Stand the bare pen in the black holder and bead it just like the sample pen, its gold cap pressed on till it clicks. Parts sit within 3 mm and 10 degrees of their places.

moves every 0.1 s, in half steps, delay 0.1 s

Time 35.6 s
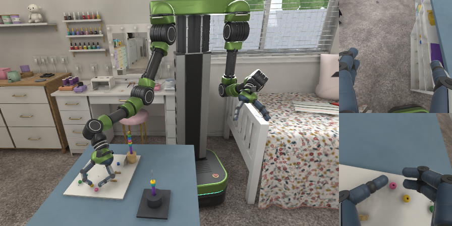C524 R424642403485564425404471495022t500480630i512519631m488519631e463587515 L598603468497564423400500504126t500575645i512426647m488426647e601605586

hold
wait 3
R504496501
hold
hold
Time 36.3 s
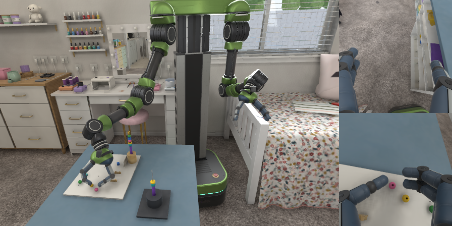C524 R424642403485564425404471495022t500480630i512519631m488519631e463587515 L598603468497564423400500504126t500575645i512426647m488426647e601605586

hold
hold
R501506502500494500500
R501516502500490500500
R501522502500488500500
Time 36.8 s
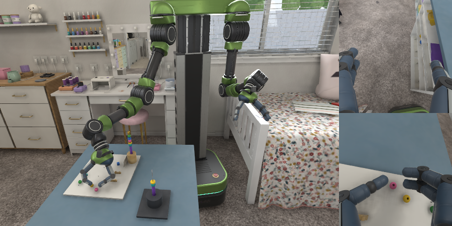C524 R424643403487564425405471492022t500480630i512519631m488519631e462586514 L598603468497564423400500504126t500575645i512426647m488426647e601605586

R501526502500488500500
R501526504
R501524504
hold
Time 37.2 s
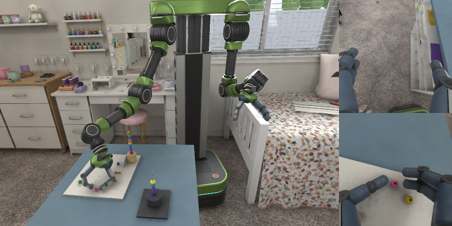C524 R424648403490564424405471488022t500480630i512519631m488519631e460584512 L598603468497564423400500504126t500575645i512426647m488426647e601605586

R502506501
hold
Rt500505500i500496500m500496500
Rt500505500i500495500m500495500
Rt500505500i500495500m500495500
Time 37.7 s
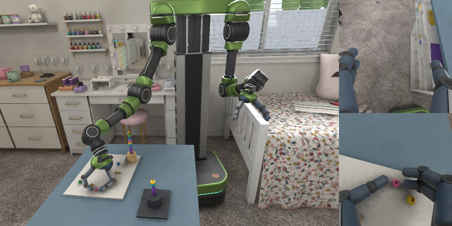C524 R424649403491564424405471487019t500482630i512518631m488518631e460583512 L598603468497564423400500504126t500575645i512426647m488426647e601605586

R501498502t500505500i500495500m500495500
Rt500505500i500495500m500495500
Rt500505500i500495500m500495500
Rt500500499i500495500m500500499
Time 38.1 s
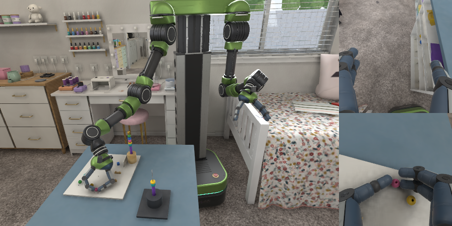C524 R424649403491564424405471487008t500487630i512512631m488513631e459583512 L598603468497564423400500504126t500575645i512426647m488426647e601605586

Ri500495500m500500499
Rt500499499i500495500
Rt500502499i500500499m500498499
Rt500504499i500500499m500497499
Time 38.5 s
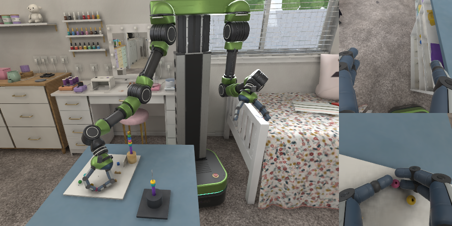C524 R424649403491564424405471487006t500487629i512506631m488513631e459583512 L598603468497564423400500504126t500575645i512426647m488426647e601605586

hold
R501496502m500497499
R501486502
R502472501m500496499
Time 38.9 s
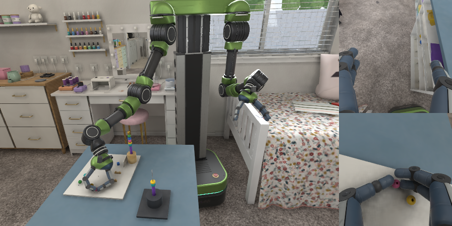C524 R424649403491564424405471487004t500489629i512507630m488513631e460583512 L598603468497564423400500504126t500575645i512426647m488426647e601605586

R508452500t500501500
R518436497
R543424489499502502500m500497498
R570416483
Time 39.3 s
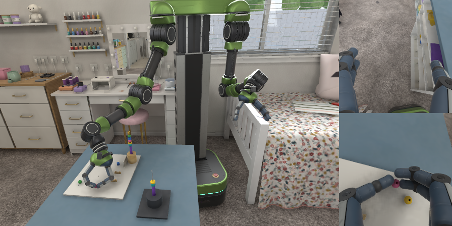C524 R426642402490564424405471488004t500489630i512507630m488513631e462586514 L598603468497564423400500504126t500575645i512426647m488426647e601605586

R591412477499504504500
R603408474
R608406472499504504500
R610406471501504504500
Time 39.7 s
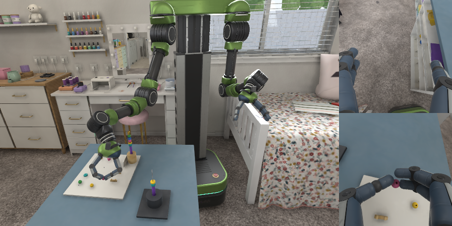C524 R440628398488564424405469489004t500489630i512507630m488513631e471590515 L598603468497564423400500504126t500575645i512426647m488426647e601605586

R614408470502504506500
R617414471
R621424470500504506500
R622436468
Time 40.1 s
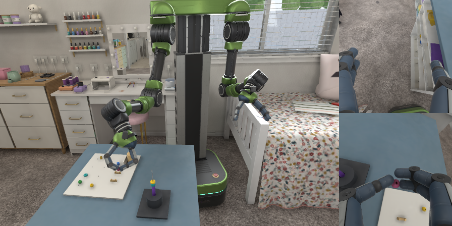C524 R458614393484565425406467491004t500489630i512507630m488513631e478590513 L598603468497564423400500504126t500575645i512426647m488426647e601605586

R620458468499504504500
R612478471499502504500
R593494476499502504500
R570502483
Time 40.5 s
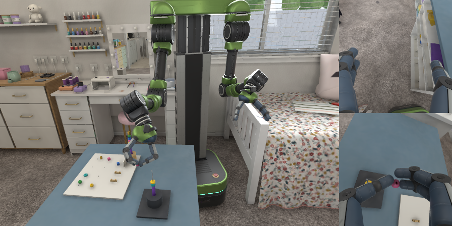C524 R476608388481564426407464493004t500489630i512507630m488513631e485589509 L598603468497564423400500504126t500575645i512426647m488426647e601605586

R543502491
hold
R508500500500500500500
hold
